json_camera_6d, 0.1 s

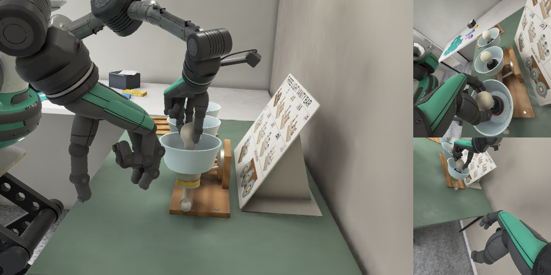R -114 55 549, -5 96 29, 75 -15 64, 62, tips 14 8 124, 23 85 125, 6 85 126, -10 40 66, -22 39 60. L -34 -11 946, -6 95 30, 39 30 -87, 46, tips 15 -16 124, 24 -77 126, 6 -78 125, -10 -40 66, -21 -39 60. Base. Camera 457, 6 -95 -30
{"right": {"position": [-0.114, 0.055, 0.549], "rotation": [-0.658, -0.253, 0.710, 0.751, -0.153, 0.642], "gripper": 0.062, "thumb": [0.014, 0.008, 0.124], "index": [0.023, 0.085, 0.125], "middle": [0.006, 0.085, 0.126], "ring": [-0.010, 0.040, 0.066], "little": [-0.022, 0.039, 0.060]}, "left": {"position": [-0.034, -0.011, 0.946], "rotation": [0.920, -0.060, 0.388, 0.388, 0.299, -0.872], "gripper": 0.046, "thumb": [0.015, -0.016, 0.124], "index": [0.024, -0.077, 0.126], "middle": [0.006, -0.078, 0.125], "ring": [-0.010, -0.040, 0.066], "little": [-0.021, -0.039, 0.060]}, "base": [0.000, 0.000, 0.000]}

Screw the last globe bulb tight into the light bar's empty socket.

{"right": {"position": [-0.114, 0.055, 0.548], "rotation": [-0.658, -0.253, 0.710, 0.752, -0.153, 0.642], "gripper": 0.062, "thumb": [0.015, 0.008, 0.124], "index": [0.023, 0.085, 0.125], "middle": [0.006, 0.085, 0.126], "ring": [-0.010, 0.041, 0.065], "little": [-0.021, 0.039, 0.060]}, "left": {"position": [-0.035, -0.011, 0.944], "rotation": [0.930, -0.052, 0.364, 0.362, 0.300, -0.882], "gripper": 0.036, "thumb": [0.015, -0.021, 0.124], "index": [0.024, -0.071, 0.126], "middle": [0.006, -0.073, 0.125], "ring": [-0.010, -0.040, 0.066], "little": [-0.021, -0.039, 0.060]}, "base": [0.000, 0.000, 0.000]}
